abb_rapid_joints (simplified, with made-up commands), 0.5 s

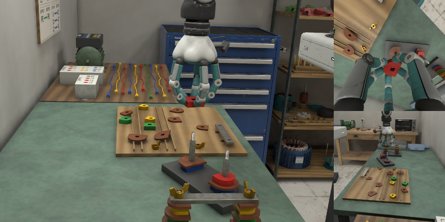R joints -17 26 114 3 38 -55, 521 152 189, 1 3 -100, 33 94 3, 36, tips 0 -22 145, 26 -11 146, 17 24 146, -18 20 145, -20 -7 144. Torso joints 763. Base. Camera 671 1071 451, -9 -95 -31, -100 9 4
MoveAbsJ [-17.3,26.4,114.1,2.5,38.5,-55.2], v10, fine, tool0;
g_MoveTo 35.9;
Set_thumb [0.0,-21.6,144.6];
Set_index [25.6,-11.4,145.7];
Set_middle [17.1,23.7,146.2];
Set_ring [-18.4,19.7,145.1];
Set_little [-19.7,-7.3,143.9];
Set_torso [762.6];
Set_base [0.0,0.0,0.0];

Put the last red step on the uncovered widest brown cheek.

MoveAbsJ [-21.0,28.2,111.5,3.5,39.4,-59.7], v80, fine, tool0;
g_MoveTo 20.8;
Set_thumb [-1.0,-21.1,144.2];
Set_index [15.1,0.1,139.7];
Set_middle [9.8,12.6,140.7];
Set_ring [-4.2,15.5,139.7];
Set_little [-17.8,-7.6,143.2];
